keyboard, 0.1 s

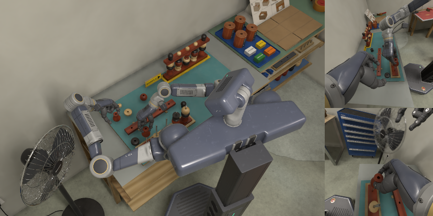R -75 1425 858, 7 91 -40, -97 -3 -23, 9, tips 15 30 124, 16 64 125, 7 45 62, -10 43 56, -22 42 51. L -222 1279 841, 35 91 -21, -53 1 -85, 32, tips 15 -14 125, 15 -79 126, 6 -44 74, -10 -40 66, -22 -39 60. Base. Camera 1650, 1 82 57, 100 -1 0

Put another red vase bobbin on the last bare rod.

R> f19 w1 x9 L> x1
